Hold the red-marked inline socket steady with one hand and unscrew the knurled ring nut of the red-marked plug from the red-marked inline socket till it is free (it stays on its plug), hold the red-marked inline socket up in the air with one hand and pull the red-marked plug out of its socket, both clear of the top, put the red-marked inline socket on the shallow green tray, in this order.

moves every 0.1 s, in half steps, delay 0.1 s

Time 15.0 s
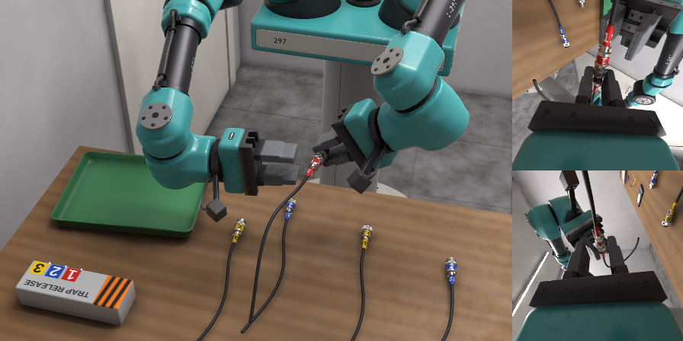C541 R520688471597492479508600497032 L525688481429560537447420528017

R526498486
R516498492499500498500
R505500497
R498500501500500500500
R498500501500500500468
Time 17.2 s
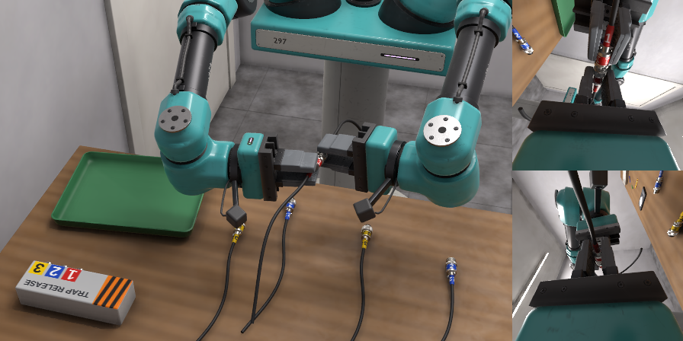C541 R523687469597491479508600497014 L525687482412509546492400504017

hold
hold
L500500500500500500510
L500500500500500500505
L500500500
hold
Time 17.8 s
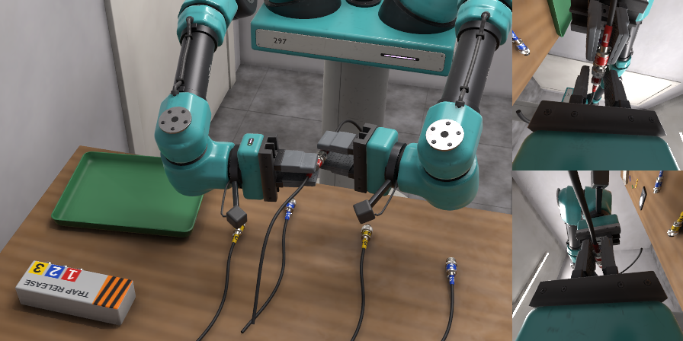C541 R523687469597491480508600496014 L525687482411509546492400504023

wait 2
L502498499
L503494501
L494494506
L477498512
L463500520
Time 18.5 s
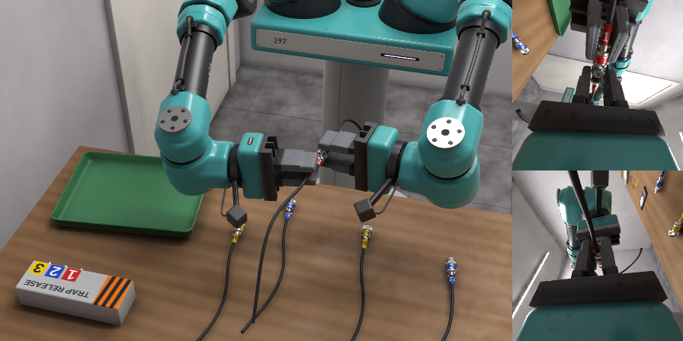C541 R523687469597491480509600497014 L524686482411509546492400504023

L459500522
L468506517
L484518508
L507520496
L526510486
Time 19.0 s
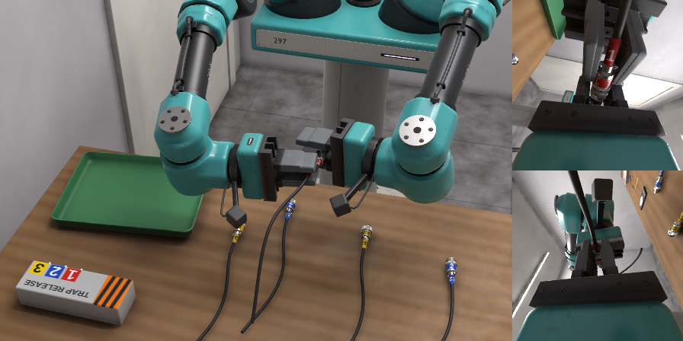C541 R523688469597491479508600496014 L517689486412509546492400504023

L539502479
L543500479
L534494484
L516484492
L496484502
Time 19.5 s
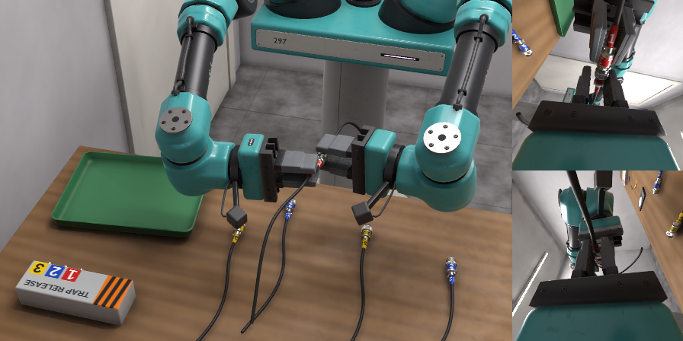C541 R523687469597491479508600496014 L525688482412509546492400504022

L475492513
L461500521
L458502523
L468508517
L488516507
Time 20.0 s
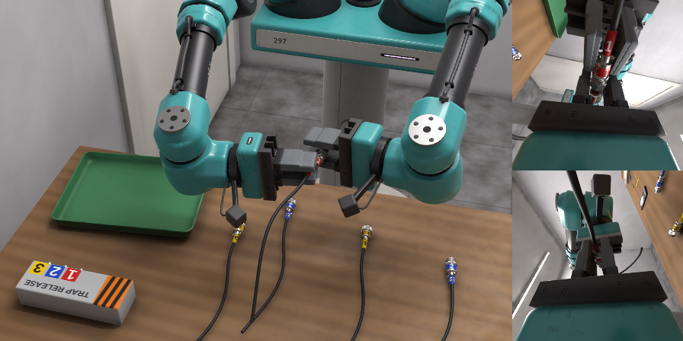C541 R523687470597491480509600497014 L518687486412509546492400504023

L507518496
L526510486
L540502481
L545500478
L534494484
